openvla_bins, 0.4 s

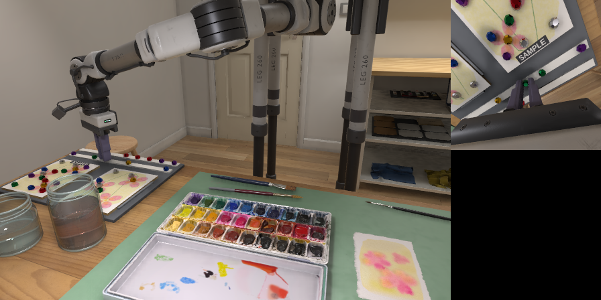R -320 14 860, 3 92 39, -70 -25 66, 12. Base. Camera 350, -3 -93 -37

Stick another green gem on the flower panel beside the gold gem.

136 120 108 128 128 128 0 128 128 128
